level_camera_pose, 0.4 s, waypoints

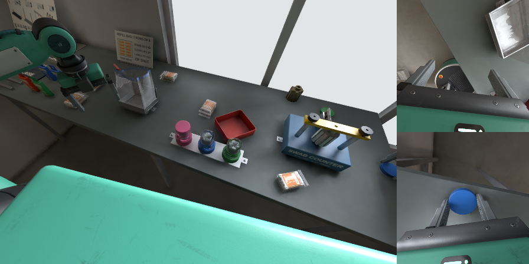R 689 525 213, 0 100 0, 0 0 -100, 54. L -347 380 403, 0 100 0, 87 0 50, 110. Base. Camera 539, 0 81 58, 100 0 0
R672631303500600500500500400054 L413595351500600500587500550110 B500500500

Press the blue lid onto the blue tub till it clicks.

R672627303500600500500500400048
